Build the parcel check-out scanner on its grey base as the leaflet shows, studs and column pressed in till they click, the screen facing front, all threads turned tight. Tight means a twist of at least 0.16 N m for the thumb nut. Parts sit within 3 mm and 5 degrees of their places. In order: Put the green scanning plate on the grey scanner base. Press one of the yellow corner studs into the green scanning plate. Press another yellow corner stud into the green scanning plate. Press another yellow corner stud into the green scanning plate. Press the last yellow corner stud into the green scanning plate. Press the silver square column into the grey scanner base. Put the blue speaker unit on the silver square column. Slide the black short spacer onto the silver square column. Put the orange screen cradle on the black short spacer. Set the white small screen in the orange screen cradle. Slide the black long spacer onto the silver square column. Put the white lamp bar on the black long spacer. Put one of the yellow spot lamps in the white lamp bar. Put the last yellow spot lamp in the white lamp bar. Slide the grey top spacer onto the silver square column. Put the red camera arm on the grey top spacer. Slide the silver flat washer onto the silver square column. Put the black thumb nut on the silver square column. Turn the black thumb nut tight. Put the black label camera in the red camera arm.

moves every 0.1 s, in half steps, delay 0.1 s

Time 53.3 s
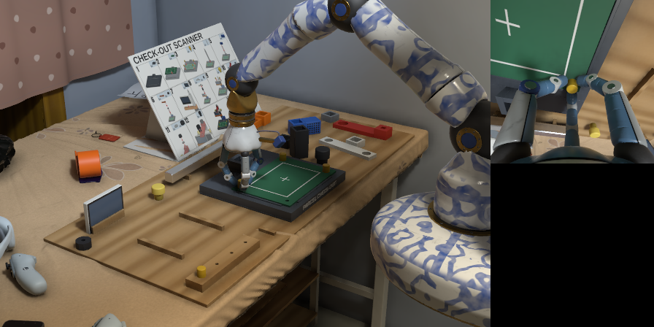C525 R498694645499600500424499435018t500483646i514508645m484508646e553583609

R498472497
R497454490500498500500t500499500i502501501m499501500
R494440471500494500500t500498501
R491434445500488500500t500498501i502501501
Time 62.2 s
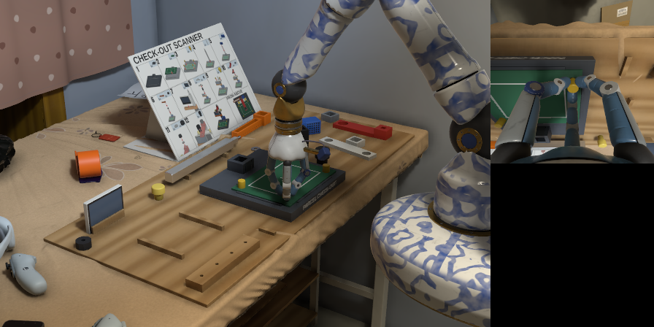C525 R524692628500600500410500456010t500489645i511507645m487508646e565565598

R500514500
R500516500
R499514498
R500514500
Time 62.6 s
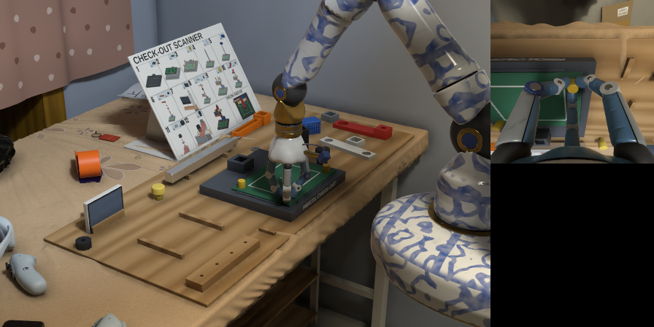C525 R524694628499600500410499456010t500488645i511507645m487507645e564566599

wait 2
R497508499
R497504499
R500498500
R500496500
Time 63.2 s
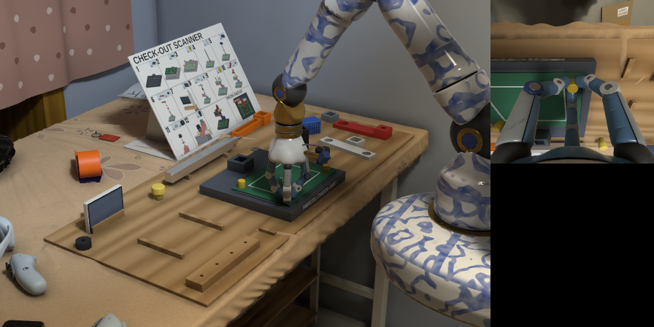C525 R524694628500600500410500456010t500488645i511506645m487507645e564566599

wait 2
R500500500t500514492i483490489m518490489
R500502500t500501500i499500500m501500500
Rt500499500i501500500m499500500
Rt500499500i501501500m499501500
Rt500498499i501501499m499501499
Rt500498500i502501500m498501500
R500502500t500498500m498501500
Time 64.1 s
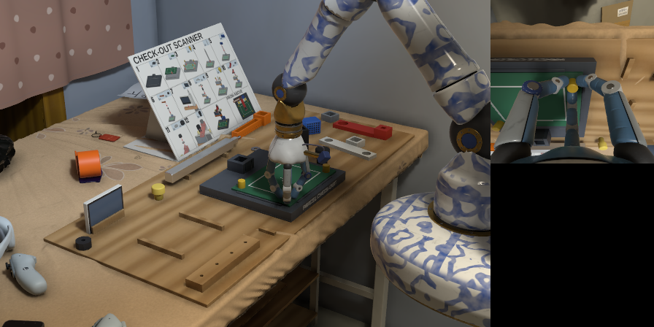C525 R524694628500600500410499456016t500485646i514508646m485508646e564566599

Ri501501500
R500494500t500498500m500501500
R500488500500498500500t500498500m501500500
R500476500500494500500t500498500i501501500m500500501
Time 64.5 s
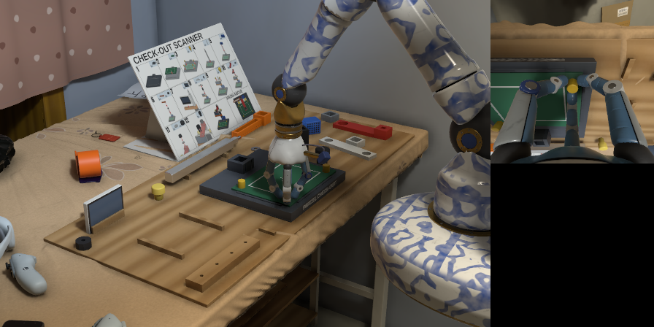C525 R524694628500600500410500456019t500483646i515509645m484509646e564566599

R498466501500484500500t500496501i504502501m497501501
R497462502500462500500t500490501i509505501m492505501e518482492
R493462504500440500500t500488501i511506501m490506500
R491468508500420500500
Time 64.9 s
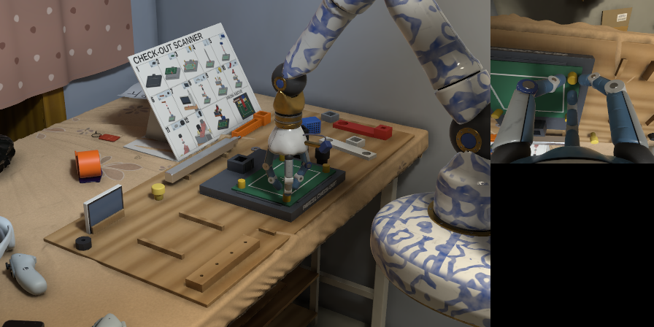C525 R524687628499600500417499444027t500478646i518511646m481511647e567563597

R488474512500408500500
R487480510500402500500
R487482510500400500500
R487484510500400500500
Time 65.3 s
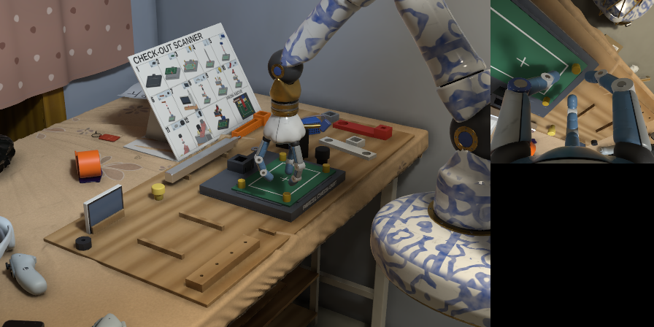C525 R521681630499600500467500406045t500469647i527515647m474515646e572562600

R486484511500402500500
R484482512500400500500
R483482515500402500500
R483484515500412500500
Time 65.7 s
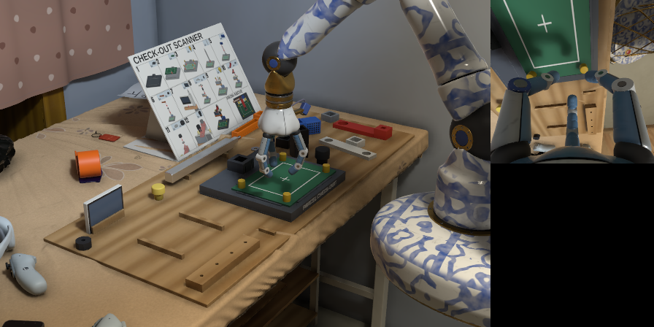C525 R518678632499600500538500408046t500469647i527515647m473515646e575563606

R482486513500424500500
R487490510500448500500
R492494507500472500500
R495496503
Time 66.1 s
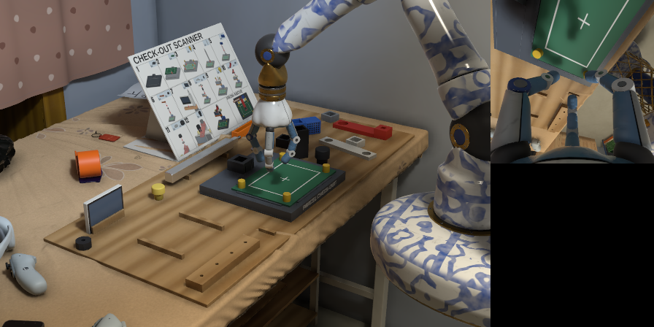C525 R515675635500600500580500440046t500469647i527515647m473515646e577566610

R498498501500498500500
hold
hold
B503497500
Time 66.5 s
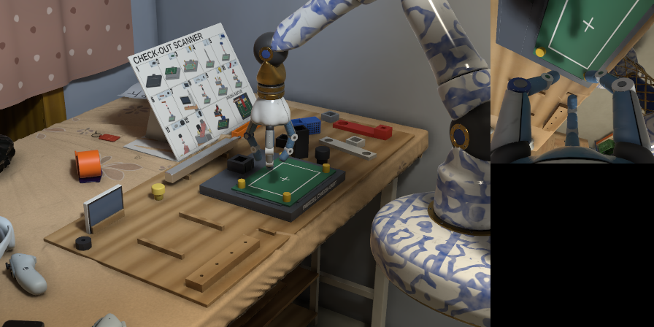C525 R515674635500600500583500444046t500469647i527515647m473515646e577566611

B510489500
B520478500
B528470500
R499502503 B532467500
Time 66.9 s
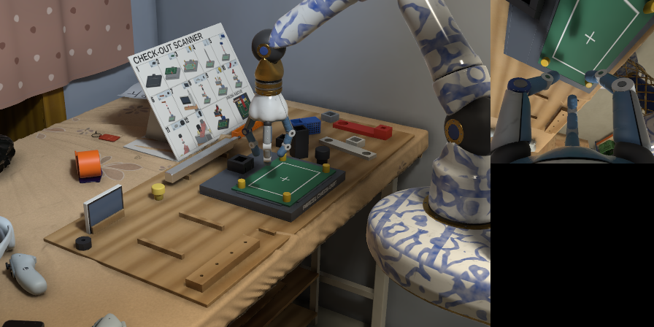C525 R513674644500600500583500444046t500469647i527515647m473515646e576566617

B530469500
B522476500
B513486500
B507495500
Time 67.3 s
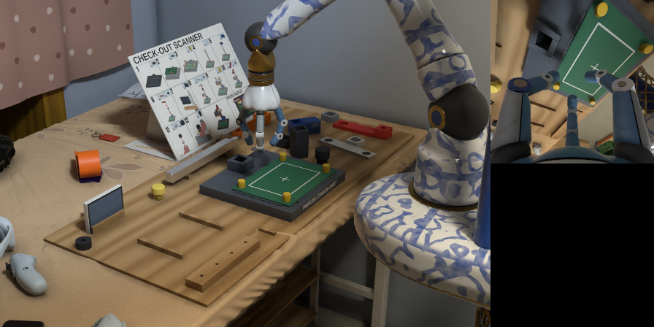C525 R510674659500600499583500444046t500469647i527515647m473515646e573566634

B511498500
B520497500
B528496500
B534496500
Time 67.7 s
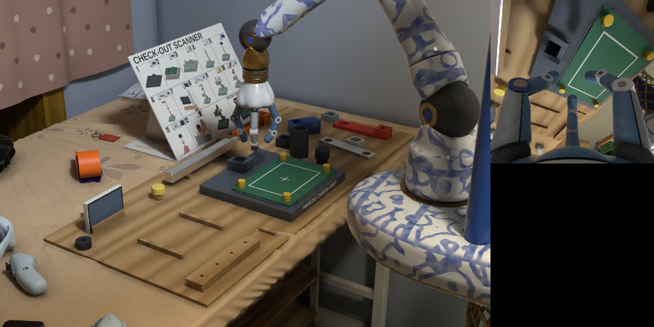C525 R505674664500600500583500444046t500469647i527515647m473515646e569566638

B537496500
B538496500
B536496500
B532496500
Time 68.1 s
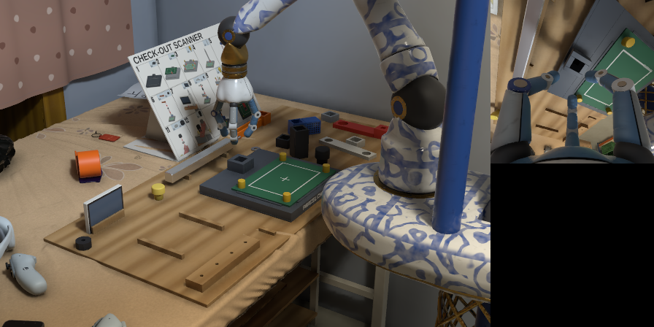C525 R493674673500600500583500444046t500469647i527515647m473515646e557566647

B525497500
B515498500
hold
hold
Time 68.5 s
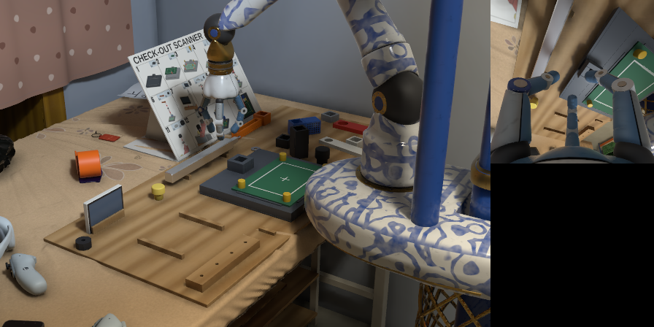C525 R486674679500600500583500444046t500469647i527515647m473515646e549566654

hold
hold
R491502505
R481504511
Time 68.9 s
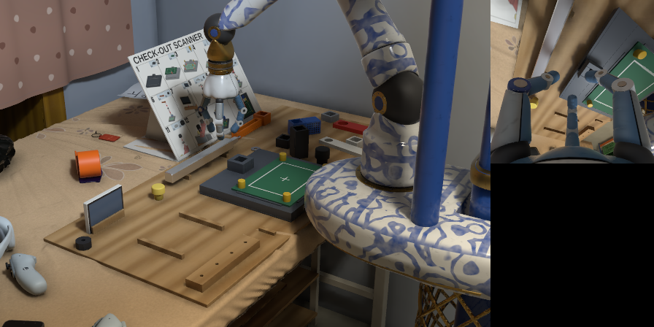C525 R486674679500600500583500444046t500469647i527515647m473515646e549566654

R463518524
R448534533
R448546533
R457548525
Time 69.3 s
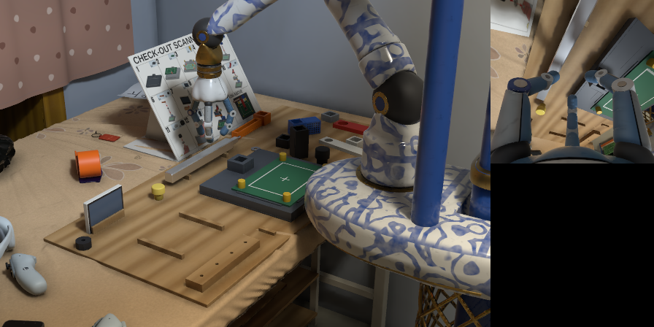C525 R478679684500600499583499444046t500469647i527515647m473515646e543572658

R476534514
R492518507
R498506501
hold
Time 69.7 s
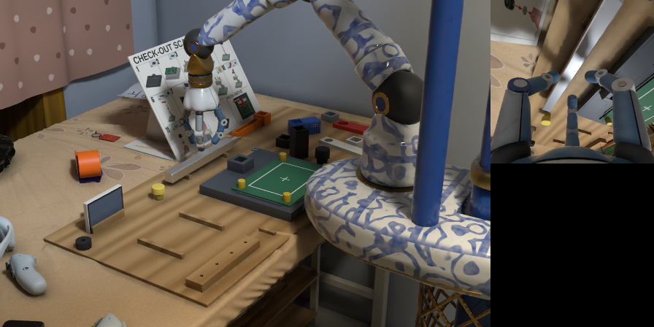C525 R474685687500600499583500444046t500469647i527515647m473515646e538580662

hold
hold
hold
R500506500
R500512500
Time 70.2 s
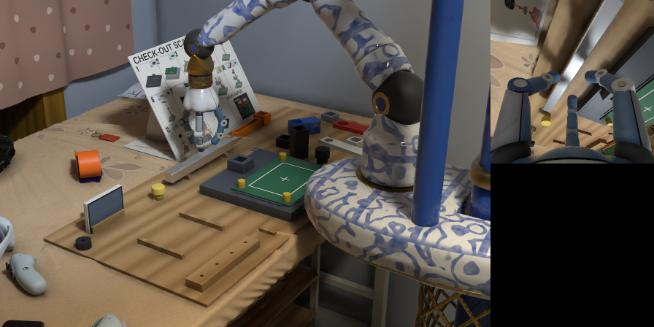C525 R473686687500600500583500444046t500469647i527515647m473515646e538580662

R500526500
R500536500
R498542501
R498540501t500504500i498499500m502499500
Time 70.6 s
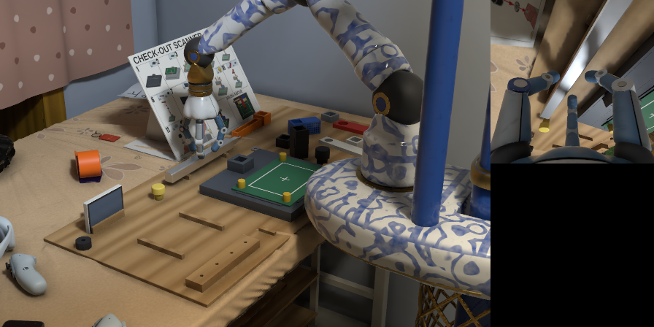C525 R473692687500600499583500444046t500469647i527515647m473515646e537583663

R501528502t500509500i493496500m507496500
R500516500t500513500i490494500m510494500
Rt500506500i501500500m510494500
R502502499t500506497i494496497m505496497
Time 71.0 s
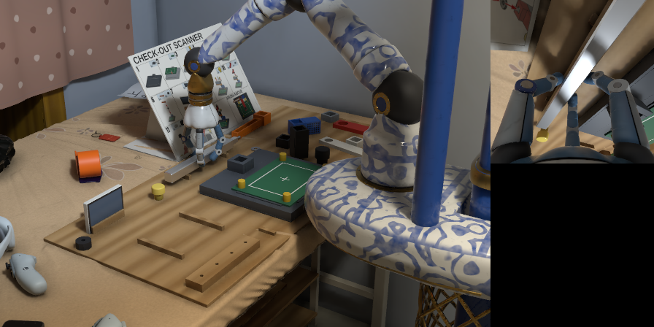C525 R473697687499600499583500444033t500476648i522514647m479514647e535586664

R502502499t500516491i481487489m517488489
Rt500526485i470481480m527482480
Rt500529483i472480479m527480479
Rt500531482i480480484m520480484
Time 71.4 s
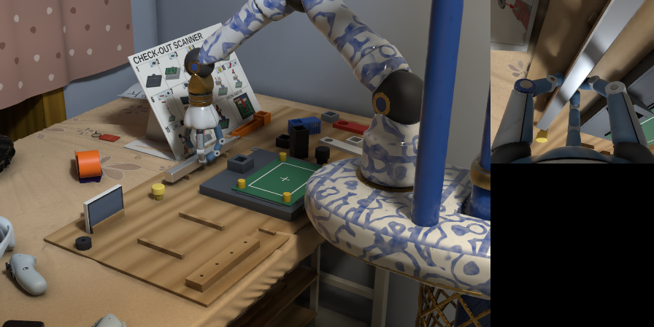C525 R473697687499600499583500444019t500477646i509512642m491512642e535586664

Rt500530483i488479488m512479488
Rt500529484i489479489
Ri489478488m511478488
hold
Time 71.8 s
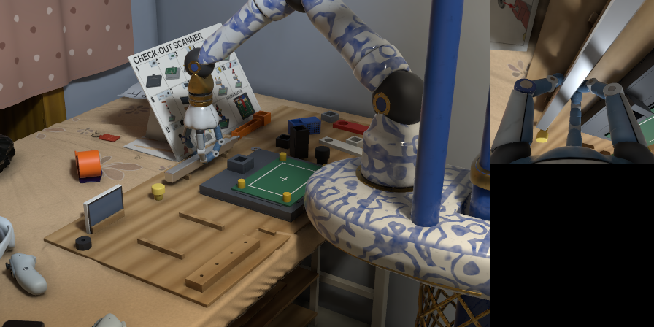C525 R473697687500600499583500444017t500477646i507512642m493512642e535586664

R500494500t500530483i491477488m509477488
R500482500e499482498
R500464500i492477489m508477489e499464498
R500450500e502452499
R500444500t500531482i494477490m506476489e503450498
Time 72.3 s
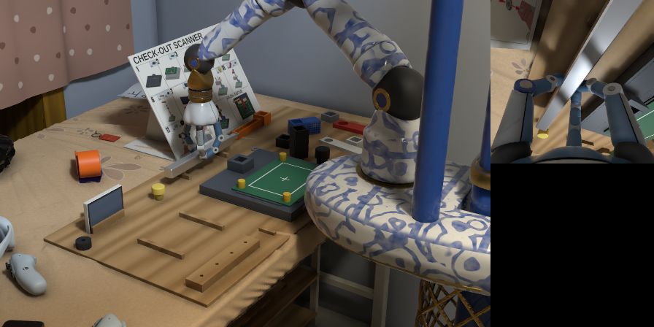C525 R473693687499600499583500444017t500477646i507511642m493511642e535583664

R500448500e503452498
R500454500i495476491m505476490e502454499
R500464500i496476490m504476490e498460501
R500480500t500532481i497476491m503476490e497472502
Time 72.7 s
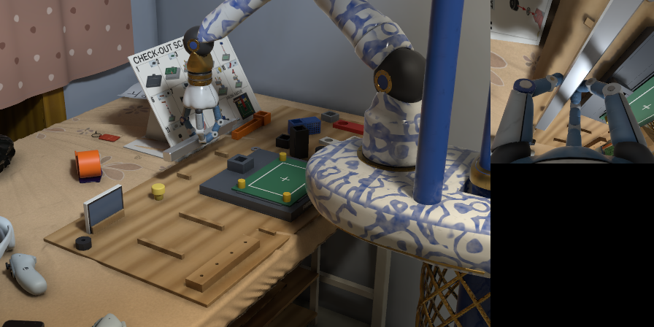C525 R473683687499600499583500444017t500476646i507511642m493511642e535573664

Ri498476491m502476491
Rt500531484i482483483m518483483
R502498499
hold
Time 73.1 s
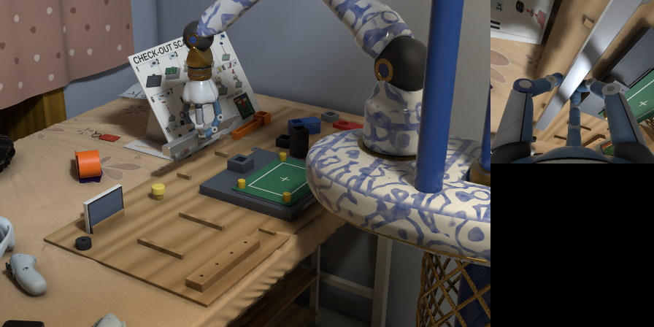C525 R473681687500600499583500444017t500476646i507511642m493511642e534569664

hold
R500492500503502498500
R500486500508502498500
R504470495520500491500
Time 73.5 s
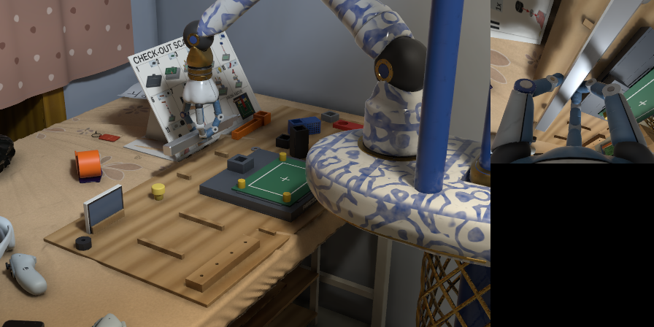C525 R473680687500600500583500444017t500477646i506512641m494512641e534569664

R511452491532500483500
R516440484546502475500
R524436481554504470500
R529438478560504467500
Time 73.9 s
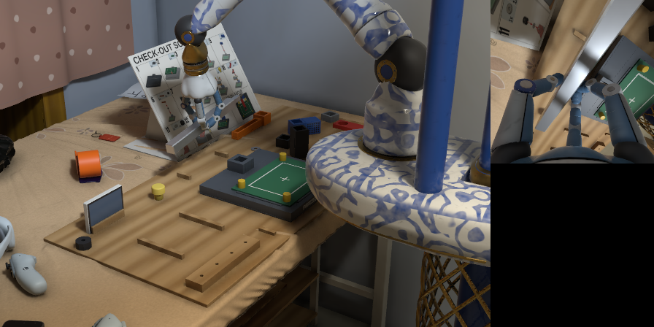C525 R476672686511597521582503443017t500477646i506512641m494512641e529561652

R535444477561502466500
R540452474564502467500
R544458472564502467500
R548464471564502467500
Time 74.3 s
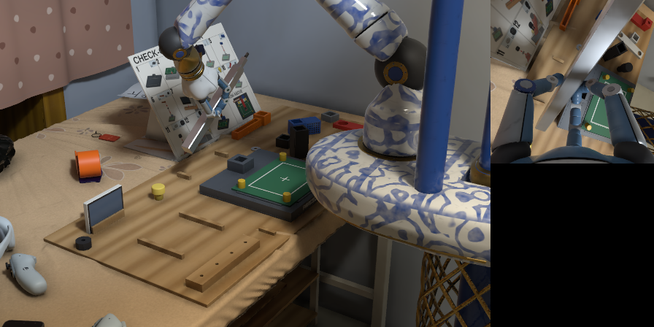C525 R484660682533575557582507444017t500477646i506512641m494512641e520557632

R553470471564502467500
R557480471561502469500
R559494470555502472500
R552510474544502476500
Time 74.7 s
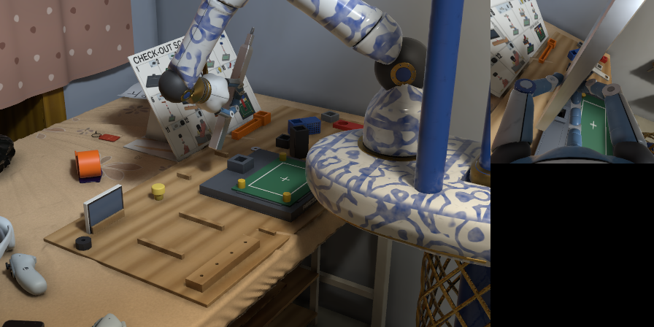C525 R495653677546535581584512447017t500477646i506512641m494512641e510564618

R537520480530500484500
R522520490515500491500
R510516497
hold
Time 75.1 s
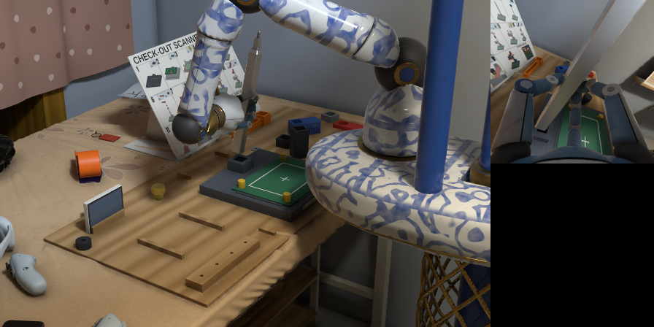C525 R503656673549510586585513450017t500477646i506512641m494512641e503575611

hold
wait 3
R500500500
R502502499
R503504501498502501500
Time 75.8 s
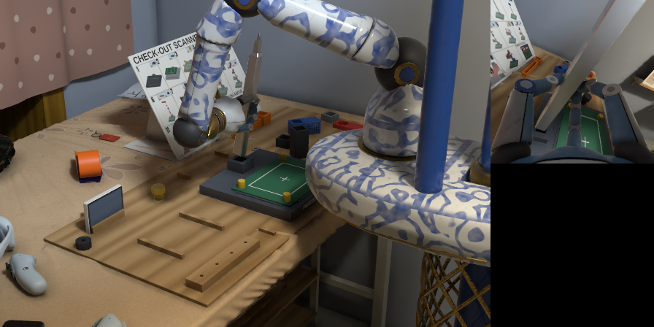C525 R504657673550510586585513449017t500477646i506512641m494512641e502576611

R501506502497502502500
R501508502
R501508502
R503506501
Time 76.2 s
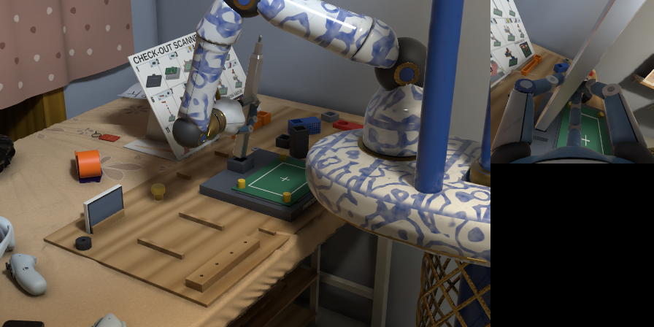C525 R504658673550511586585513448017t500477646i506512641m494512641e502576612

R505504501
R505502501499500498500
R500502500500500496500
R494502497501500495500
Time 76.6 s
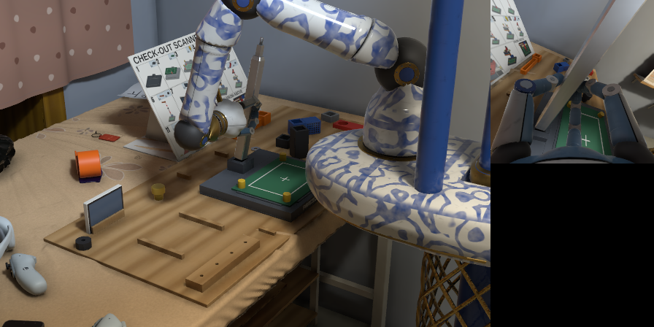C525 R505660673550511586585512448017t500477646i506512641m494512641e502577612

R491502496502500492500
R490502499502500492500
R490502499502500492500
R492504498502500492500
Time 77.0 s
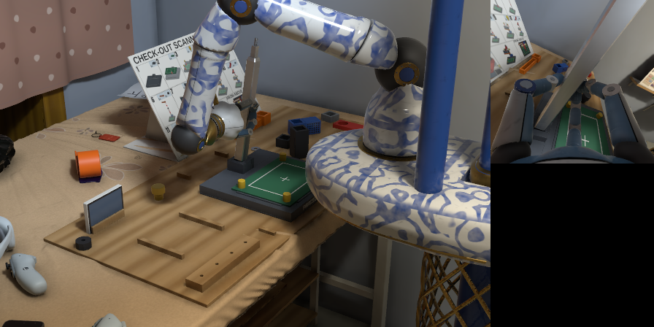C525 R503660673551508586585508448017t500477646i506512641m494512641e501580612

R491504496502500492500
R492506498502500492500
R492506498502498492500
R492506498503498494500
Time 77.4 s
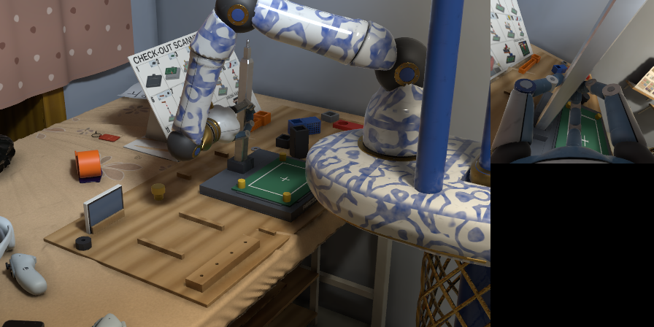C525 R501661673552504586585504448017t500477646i506512641m494512641e499584611

R492506498501500495500
R493504500501500495500
R496502500
hold
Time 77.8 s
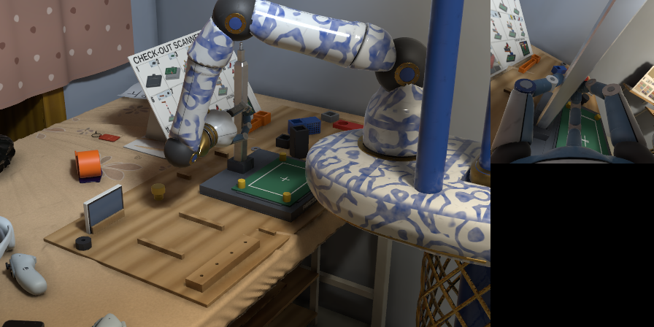C525 R499662672551500586586500449017t500477646i506512641m494512641e498587611

hold
R500508500
R500518500
R500530500
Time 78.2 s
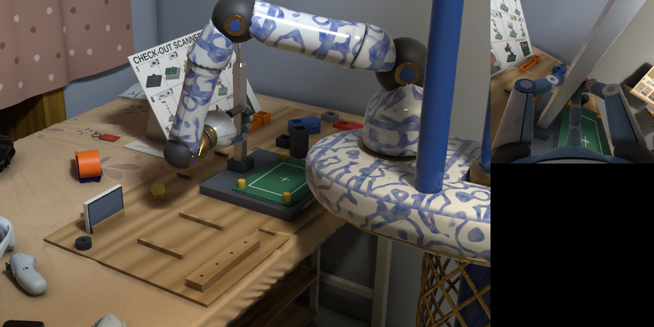C525 R499663672551500586586500449017t500477646i506512641m494512641e498589611

R501536502
R501534502
R500526500
R500518500
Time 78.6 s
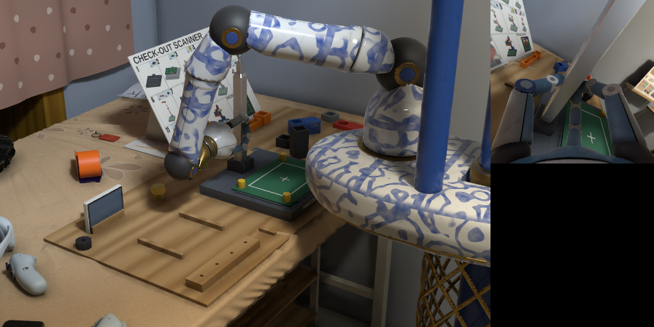C525 R499670672551500586586500449017t500477646i506512641m494512641e496595611

R502514499497500499500
hold
Rm515482485
R499504498
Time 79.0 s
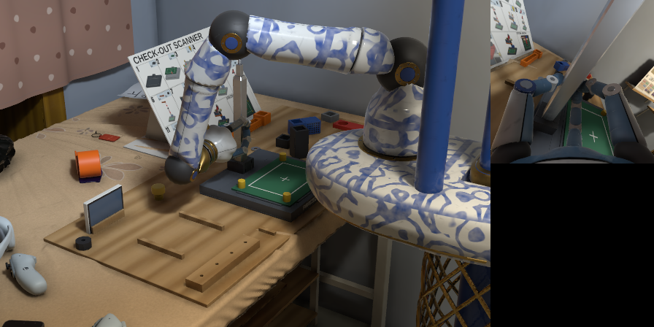C525 R499672672551499586586500449016t500477646i506512641m495512641e496597611

R499500498
R500494500
R500490500t500529484i483482484m516482484
hold
